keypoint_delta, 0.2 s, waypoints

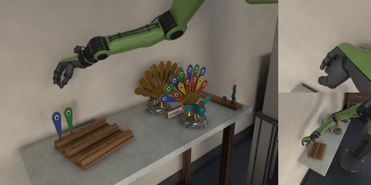R -331 267 824, -51 83 -22, -69 -23 69, 17, tips 15 31 124, 23 63 125, 6 63 125, -10 40 66. Base. Camera 1317, -2 37 93, 100 6 0

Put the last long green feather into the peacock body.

R493530491524515522530520517t500500500i500500500r500499500 B500500500
